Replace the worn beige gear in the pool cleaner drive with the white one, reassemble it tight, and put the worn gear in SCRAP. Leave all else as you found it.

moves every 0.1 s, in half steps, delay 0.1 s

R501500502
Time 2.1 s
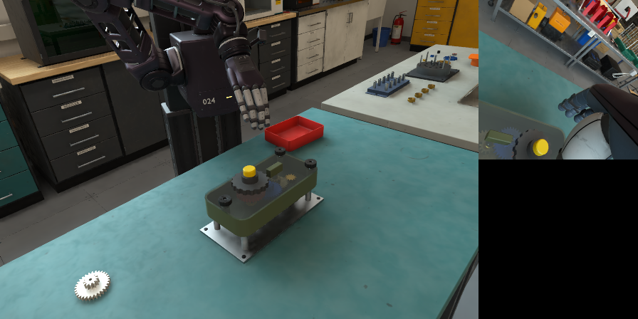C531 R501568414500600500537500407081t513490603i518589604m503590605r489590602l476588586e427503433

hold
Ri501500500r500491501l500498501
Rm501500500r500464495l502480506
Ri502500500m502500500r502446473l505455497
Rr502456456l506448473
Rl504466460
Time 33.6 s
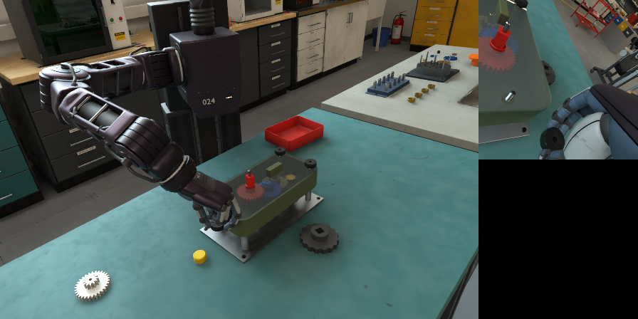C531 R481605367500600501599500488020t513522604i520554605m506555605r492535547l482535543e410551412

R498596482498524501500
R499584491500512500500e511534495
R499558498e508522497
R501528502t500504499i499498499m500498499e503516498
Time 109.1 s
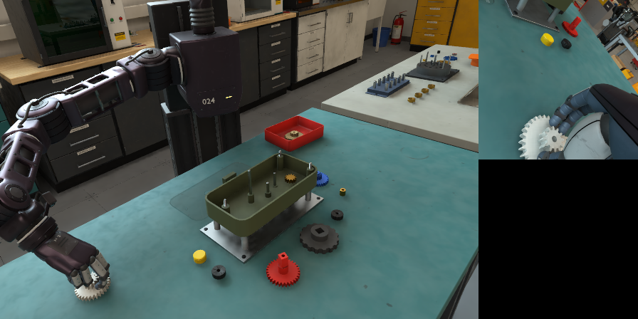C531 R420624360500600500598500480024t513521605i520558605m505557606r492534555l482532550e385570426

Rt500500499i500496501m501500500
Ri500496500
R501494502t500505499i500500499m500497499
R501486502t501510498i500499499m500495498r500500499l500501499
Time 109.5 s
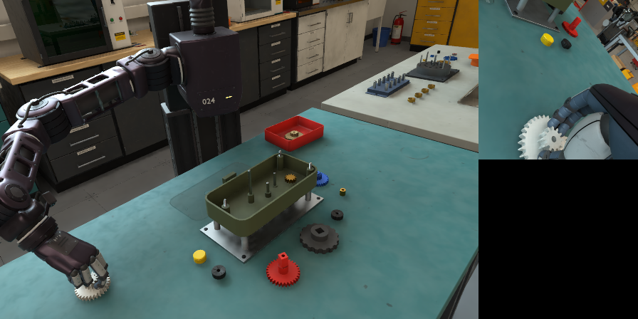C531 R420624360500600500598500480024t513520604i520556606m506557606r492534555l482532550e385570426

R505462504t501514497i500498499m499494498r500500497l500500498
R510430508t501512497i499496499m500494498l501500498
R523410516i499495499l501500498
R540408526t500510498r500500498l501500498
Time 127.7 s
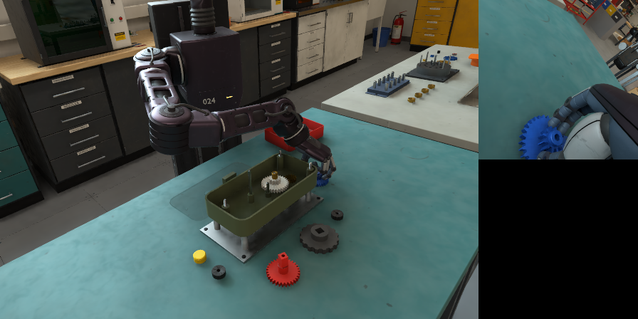C531 R540624439500600500598500480023t512521605i520556606m505556606r492534555l482533550e458573412

Rt500501500i500500499m500497500
Rt500505499i500497499m500498499
R498498501t501510497i499495498m500497498r500500498l500500498
R499488503t501514496i499493498m500495497
R501458502r500500497l501500498
R501418502i499493498m500494498l501501498
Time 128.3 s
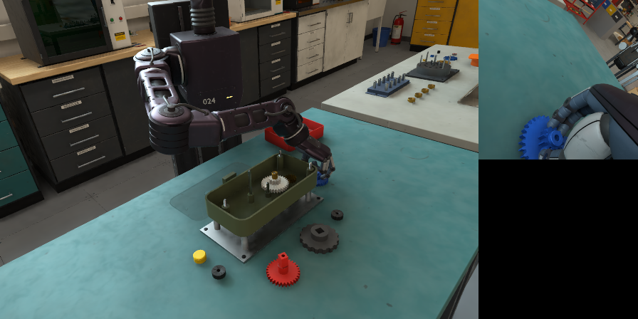C531 R540622439500600500598500480020t513523604i520555605m505555605r492534554l482533548e458571411

R495392496r500500498e492424491
R484388487r500500498l500500498
R467404469
R447426451r500500498l500500498
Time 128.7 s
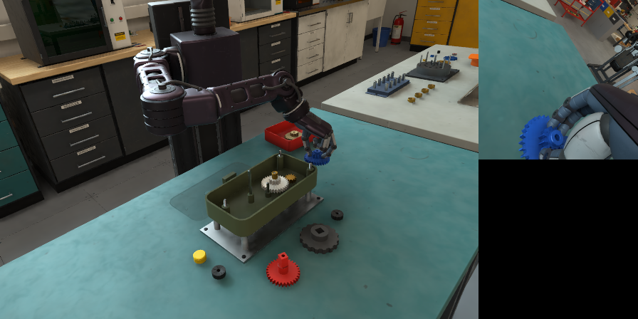C531 R537600436500600500598500480019t513523604i520555605m505555605r492534551l482533546e454557409

R428454430
R411478416r499500498l500500498
R401494405
R396498401e378504506
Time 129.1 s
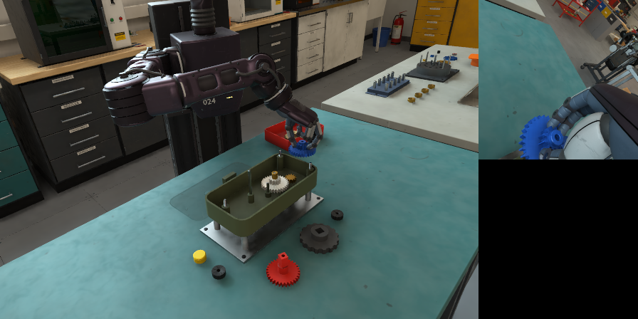C531 R523594422500600500598500480019t513523604i520555605m505555605r492534549l482534544e433556407

R411510416r500501499l500501499
R437528439
R466534468
R488520486
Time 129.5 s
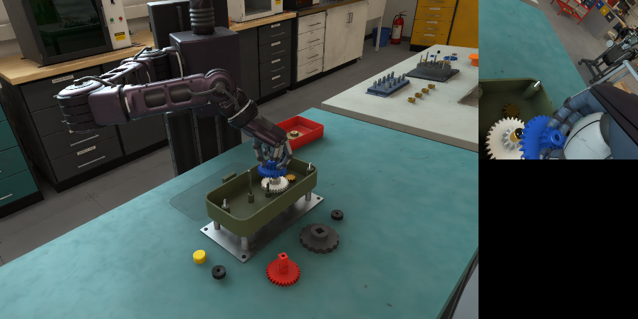C531 R507597407501600500598500480019t513523604i520555605m505555605r492534548l482534543e417559409

hold
Rr500501499l500501499
hold
hold
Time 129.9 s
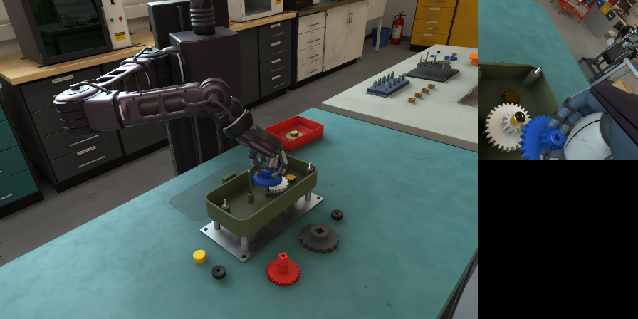C531 R506599406500600500598500480019t513523604i520555605m505555605r492535547l482535542e417559409

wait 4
R501502502502506499500
R499506503503512498500
R499510503
R501510504
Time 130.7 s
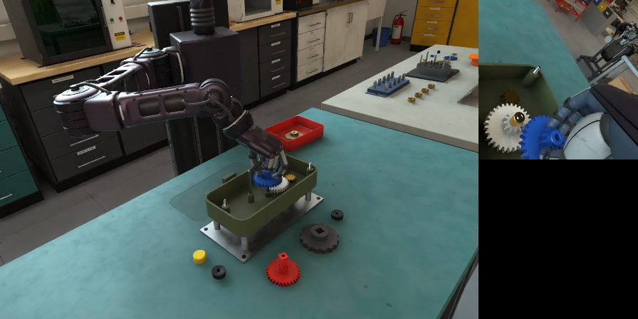C531 R506600406501600502597499475019t513523604i520555605m505555605r492535547l482535542e416560409

R502510503501502502500
R502508503
R501506502
hold
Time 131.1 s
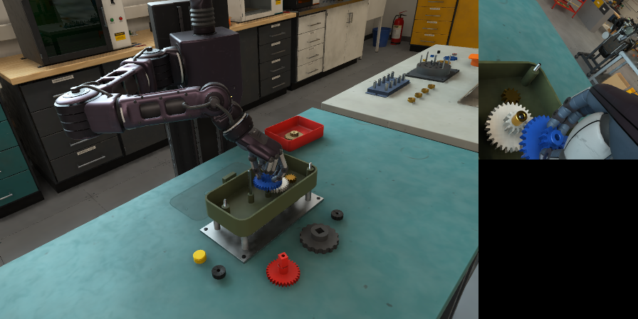C531 R506601406501600502597500474019t512523604i520555605m505556605r492535547l482535542e417561409

hold
hold
R502518503
R501536504
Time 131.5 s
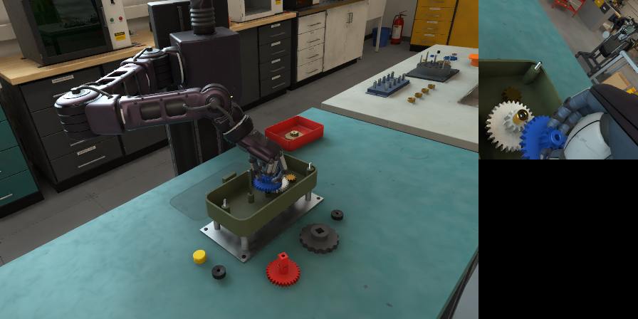C531 R506603406501600502597500474019t512523604i520555605m505556605r492535547l482535542e417561409

R499532503
Rt503511497r500501500
hold
hold
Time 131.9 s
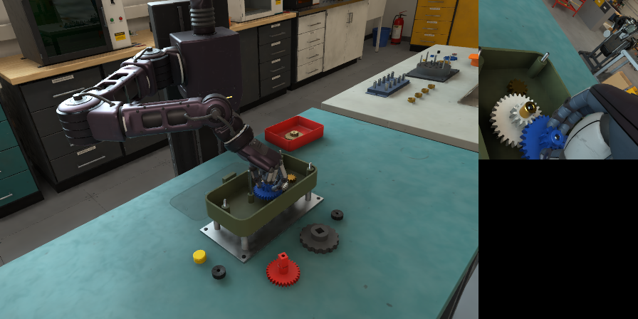C531 R506607406501600502597500474019t513523604i520555605m505556605r492536547l482535542e416564409

R502498503t501506499i499496499m500497499
R502496503t499500500i500499500m500500501r500499500
R502492503t499498500i500502500m500502500
R499488503t500496500i500504500m500504500
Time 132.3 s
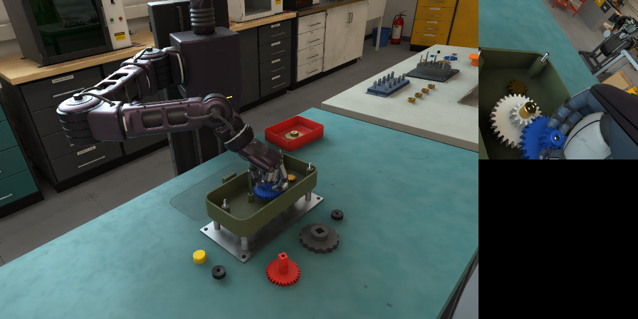C531 R506606406500600503597500474023t512521604i521556605m505557605r492535547l482535542e417564409

R499478503t500493500i500509500m500508500r500500501l500499501
R500466500t501499500i500502500m500502500r500500502
R503442493t500499500i500501500m500501500r500501503l501498504
R505428482r500499504l500499503
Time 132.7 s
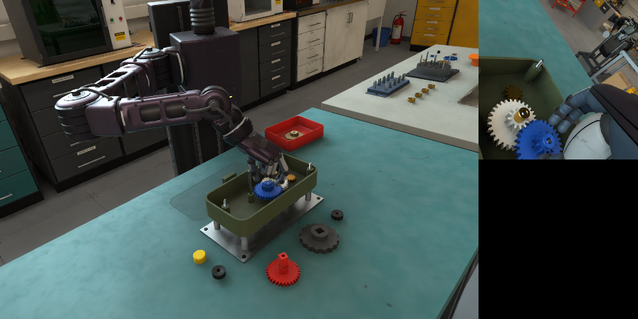C531 R506598405501600502597500474030t512518604i520560605m505561605r492535549l482534545e417560409

R506440459497498499500r500499502l501498503
R506464435497496499500r500498503l500499504e513480498
R508496409498496501500r500498503
R510518394498496501500
